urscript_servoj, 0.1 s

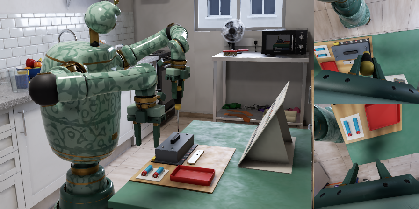R joints 117 73 -103 121 -119 109 -72, 417 -338 177, 0 1 -100, 99 -11 0, 50. L joints 129 30 -106 114 -95 97 -157, 411 103 233, -4 1 -100, 44 90 -1, 29. Torso joints 275. Base. Camera 768 -1375 568, -28 93 -24, 96 28 -3
servoj([2.0462, 1.2701, -1.8044, 2.1051, -2.0781, 1.9015, -1.2499]) # right
rq_move(139) # right
servoj([2.2466, 0.5277, -1.8526, 1.9921, -1.6552, 1.6921, -2.7475]) # left
rq_move(188) # left
set_torso([0.275])
set_base([0.000, 0.000, 0.0000])

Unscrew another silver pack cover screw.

servoj([2.2285, 0.5309, -1.8575, 2.0035, -1.6687, 1.6760, -2.6967]) # left
rq_move(211) # left
set_base([0.000, 0.000, -0.0001])
